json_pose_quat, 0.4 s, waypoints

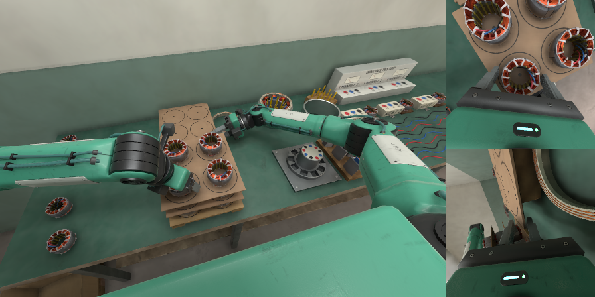R 653 -127 58, 1 94 -35, 0 -35 -94, 28. L 401 27 172, 27 -21 -94, -61 -79 1, 92. Base. Head -16 50. Camera 130 -21 613, 62 -17 -77, -27 -96 0
{"right": {"position": [0.653, -0.127, 0.058], "rotation": [0.571, -0.821, 0.004, -0.002], "gripper": 0.028}, "left": {"position": [0.401, 0.027, 0.172], "rotation": [0.059, 0.932, -0.318, 0.162], "gripper": 0.092}, "base": [0.000, 0.000, 0.000], "head": [-0.271, 0.870]}

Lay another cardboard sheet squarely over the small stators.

{"right": {"position": [0.654, -0.124, 0.079], "rotation": [0.660, -0.752, 0.003, 0.000], "gripper": 0.000}, "left": {"position": [0.404, 0.028, 0.211], "rotation": [0.058, 0.932, -0.318, 0.162]}}
